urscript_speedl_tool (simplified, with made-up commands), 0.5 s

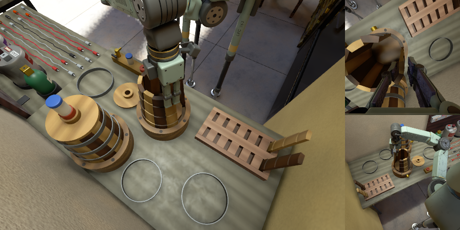R -15 399 263, 4 100 -8, 45 -9 -89, 26. Base. Camera 652, -1 89 45, 100 1 0

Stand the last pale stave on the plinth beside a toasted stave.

speedl(in_tool([0.118, 0.093, -0.052, 0.03, -0.08, 0.93]), a=5)
rq_move(191)
set_base([0.000, 0.000, 0.000])
